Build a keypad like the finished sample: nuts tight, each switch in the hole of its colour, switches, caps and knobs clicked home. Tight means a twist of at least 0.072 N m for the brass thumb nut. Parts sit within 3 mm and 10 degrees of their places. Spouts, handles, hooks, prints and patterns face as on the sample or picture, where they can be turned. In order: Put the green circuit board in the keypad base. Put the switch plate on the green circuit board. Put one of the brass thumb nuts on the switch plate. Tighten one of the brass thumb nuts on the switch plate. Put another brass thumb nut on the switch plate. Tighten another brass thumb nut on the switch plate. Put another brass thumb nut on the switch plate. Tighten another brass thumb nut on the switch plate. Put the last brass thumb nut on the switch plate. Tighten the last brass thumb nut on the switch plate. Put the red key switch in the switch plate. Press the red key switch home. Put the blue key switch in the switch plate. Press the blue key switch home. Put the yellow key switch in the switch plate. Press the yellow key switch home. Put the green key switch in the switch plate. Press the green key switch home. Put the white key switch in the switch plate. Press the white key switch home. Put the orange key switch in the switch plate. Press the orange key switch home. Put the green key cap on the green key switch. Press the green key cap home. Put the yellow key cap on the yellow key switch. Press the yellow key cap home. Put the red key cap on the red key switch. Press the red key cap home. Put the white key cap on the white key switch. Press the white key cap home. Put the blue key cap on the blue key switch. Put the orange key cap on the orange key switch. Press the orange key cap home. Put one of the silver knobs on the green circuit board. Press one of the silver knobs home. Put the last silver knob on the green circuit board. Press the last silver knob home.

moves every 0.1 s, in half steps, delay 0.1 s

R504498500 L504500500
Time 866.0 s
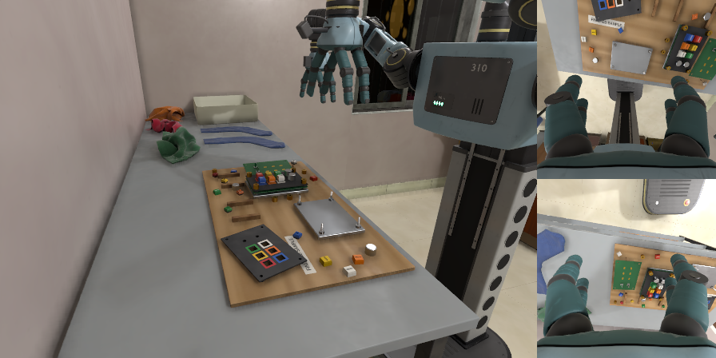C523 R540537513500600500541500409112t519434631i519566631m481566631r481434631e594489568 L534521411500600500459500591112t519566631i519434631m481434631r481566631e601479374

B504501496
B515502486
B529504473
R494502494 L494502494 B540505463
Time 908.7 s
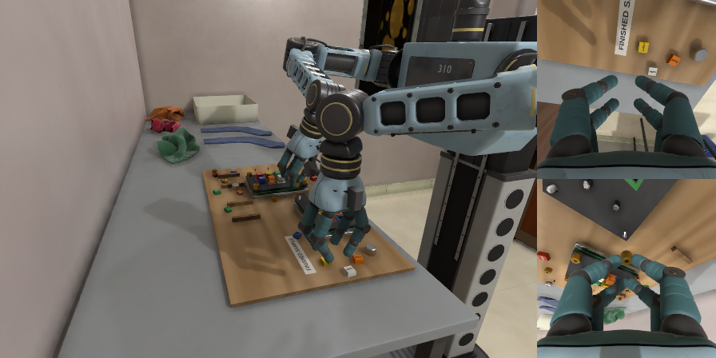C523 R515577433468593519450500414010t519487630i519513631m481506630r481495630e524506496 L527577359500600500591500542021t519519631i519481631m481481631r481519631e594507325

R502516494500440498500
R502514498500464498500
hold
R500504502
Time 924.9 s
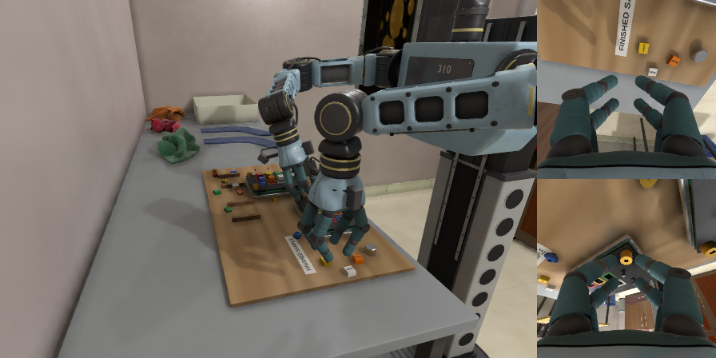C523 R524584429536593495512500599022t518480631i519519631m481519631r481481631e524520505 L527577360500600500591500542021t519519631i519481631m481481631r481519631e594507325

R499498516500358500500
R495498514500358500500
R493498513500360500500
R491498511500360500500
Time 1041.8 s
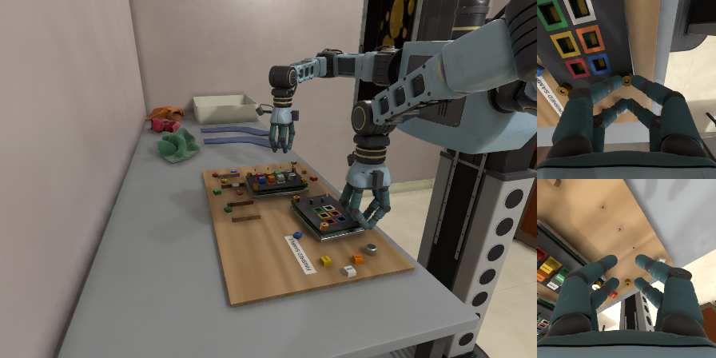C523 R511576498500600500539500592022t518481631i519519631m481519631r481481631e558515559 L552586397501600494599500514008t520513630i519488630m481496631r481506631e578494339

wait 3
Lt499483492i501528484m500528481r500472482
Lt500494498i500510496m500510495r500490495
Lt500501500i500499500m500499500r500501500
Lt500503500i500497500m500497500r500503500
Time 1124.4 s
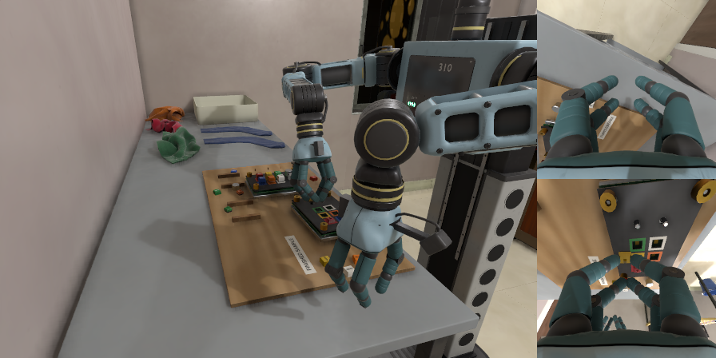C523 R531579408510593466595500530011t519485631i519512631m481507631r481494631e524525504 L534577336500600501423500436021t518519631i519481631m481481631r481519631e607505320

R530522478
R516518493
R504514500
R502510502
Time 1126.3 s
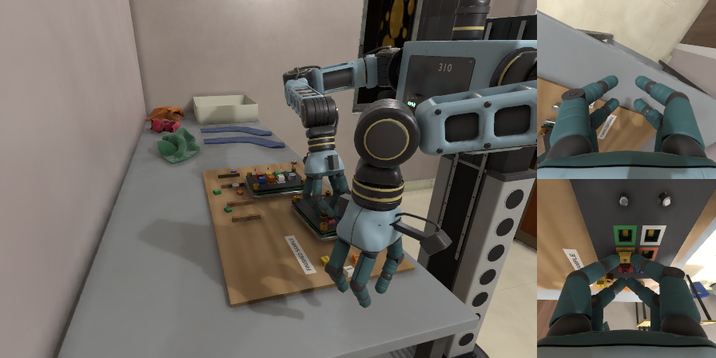C523 R535585405512593466594500535011t519485631i519512631m481507631r481494631e525528500 L534577337500600501423500436021t518519631i519481631m481481631r481519631e607505320

R502500502
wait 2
Rt500502499i500498499m500498499r500502499
Rt500501500i500501500m500499500r500499500
Rt500498500i500503500m500502500r500498500
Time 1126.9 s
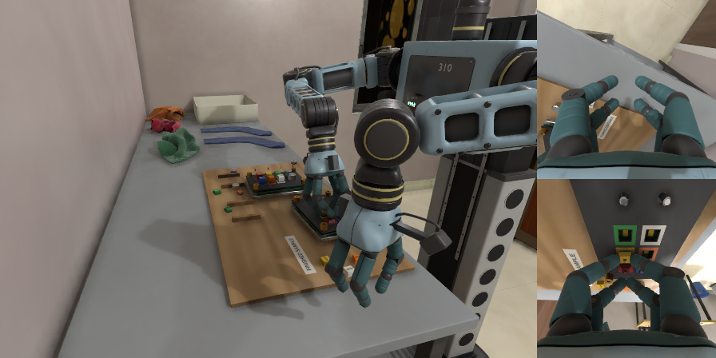C523 R535585405512593466594500535012t519484631i519512631m481507631r481493631e525528500 L534577337500600501423500436021t518519631i519481631m481481631r481519631e607505320

Rt500496500i500505500m500505500r500496500
Rt500495500i500505500m500505500r500496500
Rt500497500
Rt500502500r500498500
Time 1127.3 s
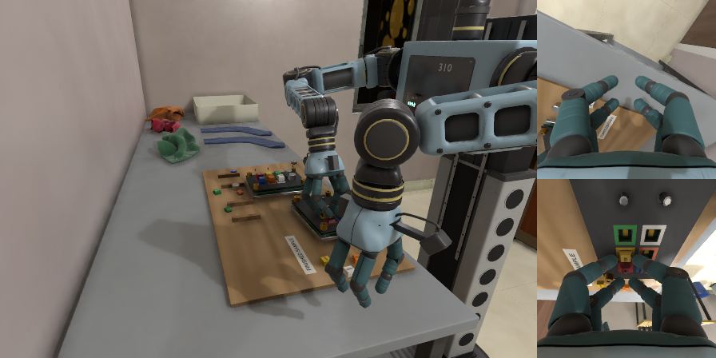C523 R535585405512593466594500535020t519480631i519516631m481511631r481489631e525528500 L534577337500600501423500436021t518519631i519481631m481481631r481519631e607505320

Ri500503501
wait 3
R502498502
R502496502
Ri500503500
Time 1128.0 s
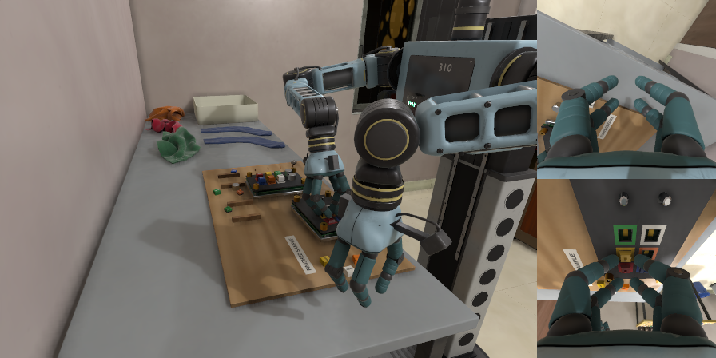C523 R535585405512593466594500535019t519483631i519518631m481512631r481488631e525528500 L534577337500600501423500436021t518519631i519481631m481481631r481519631e607505320

Ri500502500m500503500r500497500
Rt500499500i500500499m500506500r500494500
Ri500499500m500506500r500494500
hold
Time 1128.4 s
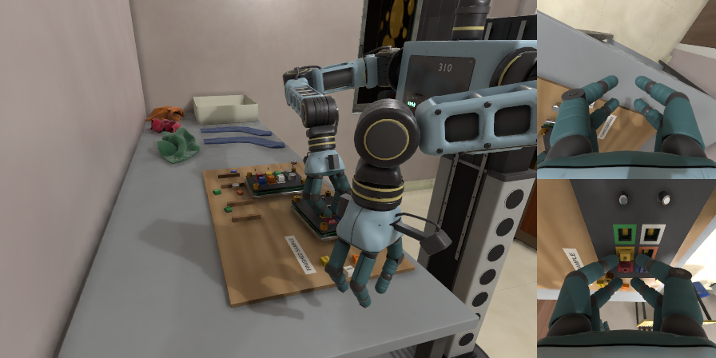C523 R535584405512593466594500535021t519482631i519520631m481516631r481485631e525527500 L534577337500600501423500436021t518519631i519481631m481481631r481519631e607505320

hold
hold
R500492504
R502486504502500500500
R508482503512500503500
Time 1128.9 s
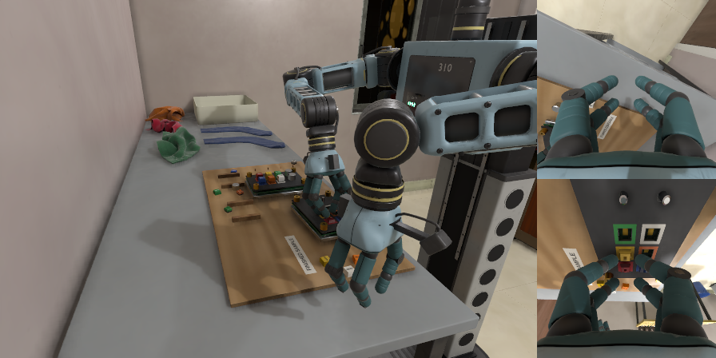C523 R535584405512593466594500535021t519482631i519519631m481518631r481482631e525527500 L534577337500600501423500436021t518519631i519481631m481481631r481519631e607505320

R516484503523500508500
R524492504531500512500
R527502506531500514500
R520510505523500510500
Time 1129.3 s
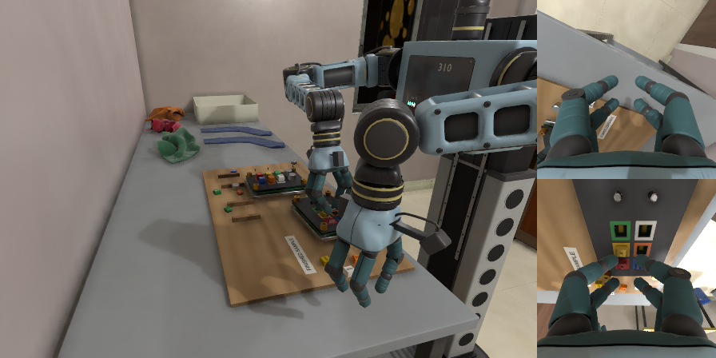C523 R537582406508597478594500535021t519482631i519519631m481518631r481482631e524523493 L534577337500600501423500436021t518519631i519481631m481481631r481519631e607505320

R512516505512500505500
R504518504
R502520504
R502520504t500500501
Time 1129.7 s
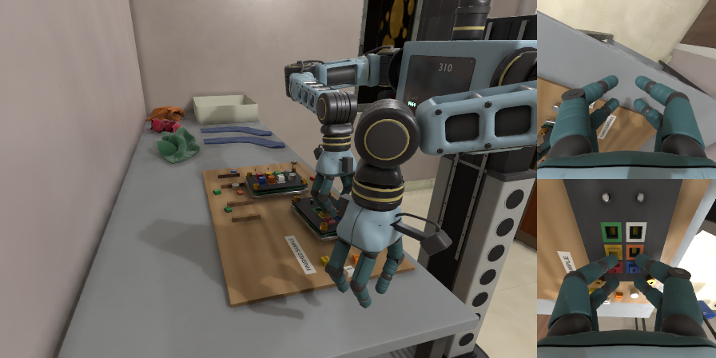C523 R539584406505599486594501535021t518482630i519519631m481518631r481482631e525523490 L534577337500600501423500436021t518519631i519481631m481481631r481519631e607505320

R502522504
hold
Rt501499502
Rt501498502
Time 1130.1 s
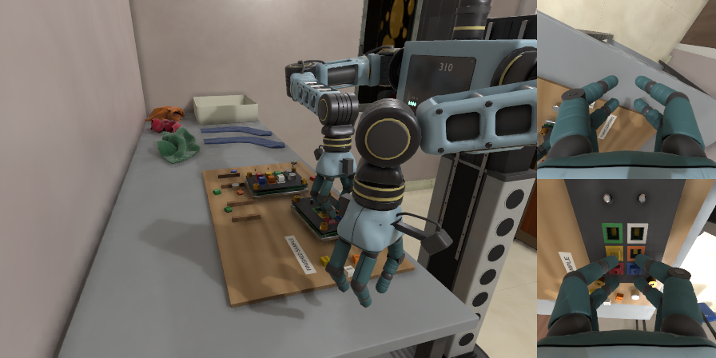C523 R539584406503599486594502535020t518483630i519519631m481518631r481482631e525522489 L534577337500600501423500436021t518519631i519481631m481481631r481519631e607505320

Rt501498503
Rt501497503
hold
R504512504 L493498513
R504498504t501496503 L482498527502500502500
R503486512500498494500 L464498553504500506500
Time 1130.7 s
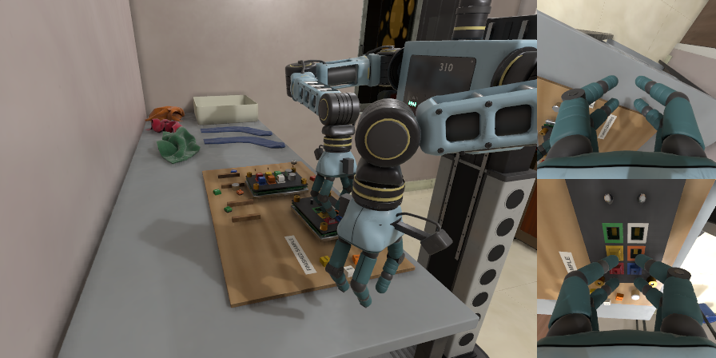C523 R539584406503599486594502535020t518482631i519519631m481518631r481482631e525522489 L534577337500600501423500436021t518519631i519481631m481481631r481519631e606505321

R500478526500496496500 L446496580509500509500
R496476550500492498500 L432496605511500511500
R492480583500488498500t500501499 L421494624513500513500
R488488613502484500500t500502498 L414496635515500513500e409492547
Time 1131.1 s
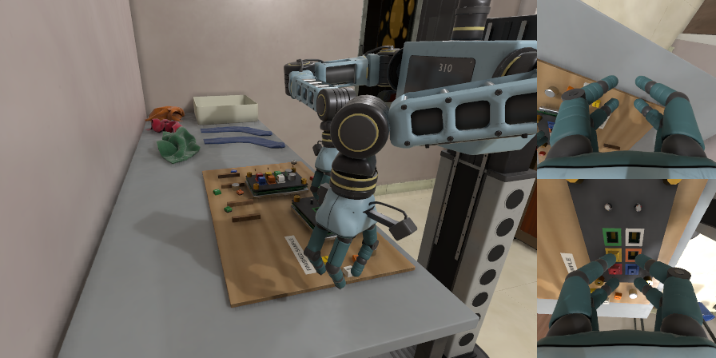C523 R538581411505599486593501538024t519479633i519519631m481518631r481482631e524521496 L524576350496600505423500436021t518519631i519481631m481481631r481519631e596504324

R484494638502482500500e506484632 L408496641517500515500
R483498654504478500500 L406496643517500515500
R482498660504478500500 L408496641517500515500
R484500662504476502500 L408496641517500517500
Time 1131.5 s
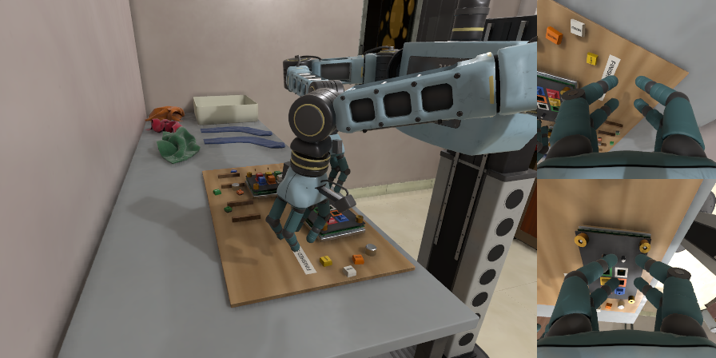C523 R536580433506599488588501547022t519481631i519519631m481518631r481482631e526519519 L509576373489598514423500436021t518519631i519481631m481481631r481519631e581504334

R484500664504476502500 L408496641517498517500
R484500664506476502500 L408498641517498517500
R484500664506476502500 L408500641517500517500
R482502662506478502500 L408506639517500517500e430530605
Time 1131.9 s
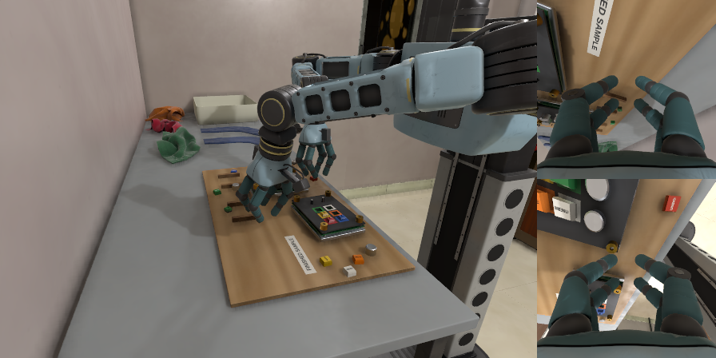C523 R533580460506599490581501558022t519481631i519519631m481518631r481482631e540518544 L494576397481595523424500435021t518519631i519481631m481481631r481519631e567507348

R482504662504478502500 L408512637517500517500
R484506662504476502500 L415522627515500515500
R484510660504476502500 L426534612513498515500
R487516647504478502500 L444544584511498513500
